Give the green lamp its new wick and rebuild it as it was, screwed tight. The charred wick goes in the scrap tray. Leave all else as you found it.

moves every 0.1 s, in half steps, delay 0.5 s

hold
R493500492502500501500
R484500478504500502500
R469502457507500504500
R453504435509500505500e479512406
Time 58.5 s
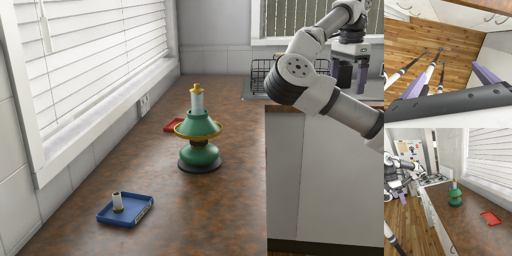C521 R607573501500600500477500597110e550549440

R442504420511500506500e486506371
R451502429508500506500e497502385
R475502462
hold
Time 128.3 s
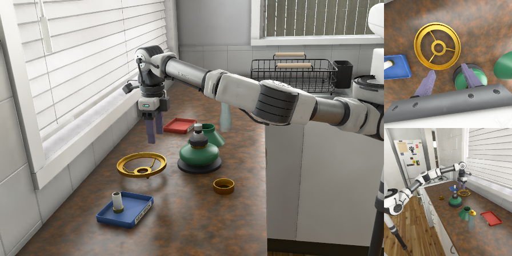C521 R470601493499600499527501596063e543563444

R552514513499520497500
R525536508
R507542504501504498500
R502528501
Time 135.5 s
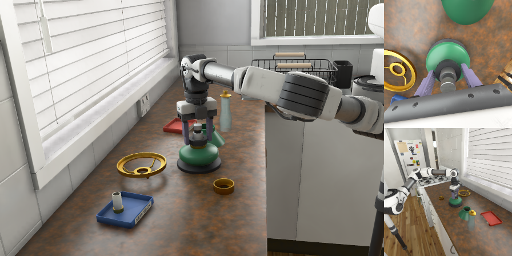C521 R499612502500600500594500534063e554555430

R498500499502614501500
R500500500500614500500
R500500500499614502500
R501500498499614502500e490534497
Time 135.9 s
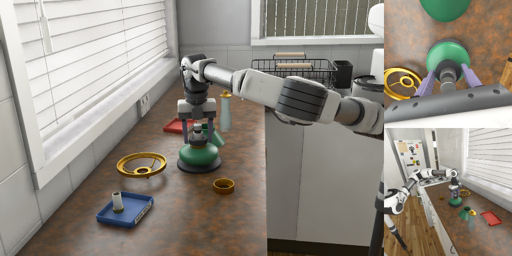C521 R499612502500600499600500493063e553558430

R500500500500612500500
R500502500500612500500e496516500
R500502500500614500500e502492501
R500500500500614500500
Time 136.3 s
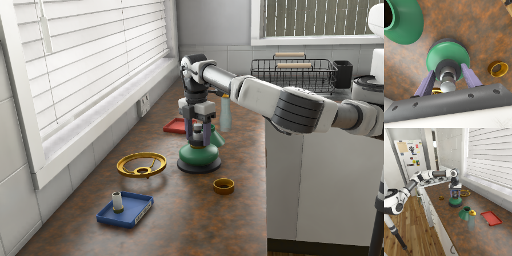C521 R499612502500600499563499422063e552563429

R500498500500614500500
R500500500500614500500e500500500
R500500500500614500500e504486500
R500500500500614500500
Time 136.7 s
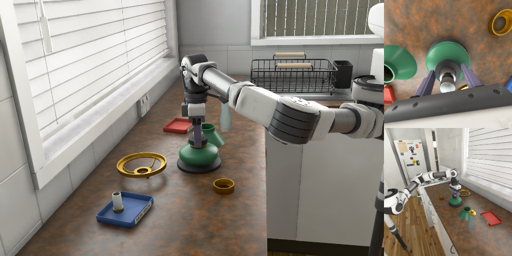C521 R499612502500600499486499401063e550569429

R500500500500614500500
R500500500500614500500e504494497
R500500500500614500500
R500500500500614500500
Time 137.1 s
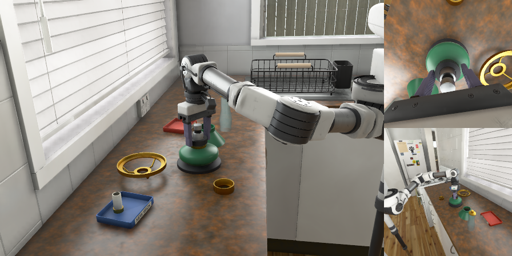C521 R499612502500600499418500443063e550569429

R500502500500614500500e497508501
R500500500500614500500e504484500
R500498500500612500500
R500500500500612500500
